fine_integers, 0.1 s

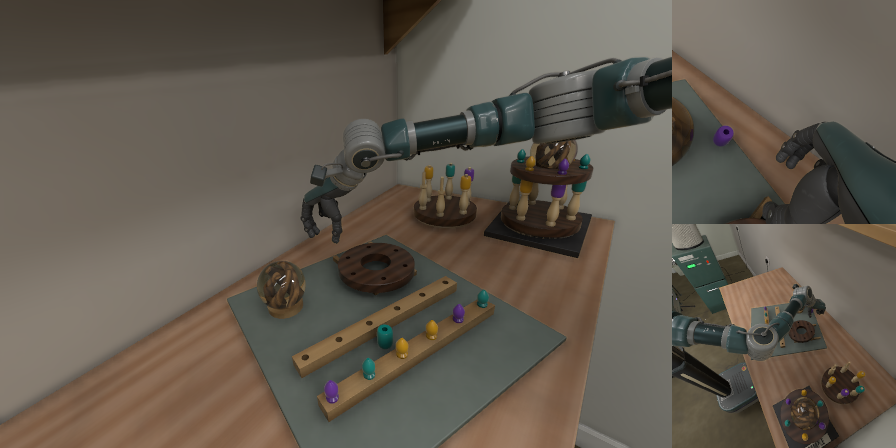R 717 -167 93, 0 1 -100, 100 -5 0, 46, tips 14 17 125, 23 77 126, 6 78 125, -10 41 66, -22 40 59. Base. Camera 300 300 421, 57 -70 -44, -80 -60 -9
71657,-16665,9286,-22752,-21618,-89,4577,1448,1656,12462,2349,7697,12582,624,7767,12540,-985,4050,6626,-2182,3958,5902,0,0,0

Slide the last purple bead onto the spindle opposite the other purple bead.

74154,-11990,7991,-21378,-22954,-82,4603,1454,1665,12464,2346,7703,12579,620,7773,12537,-991,4042,6559,-2167,3959,5906,6,1,-1
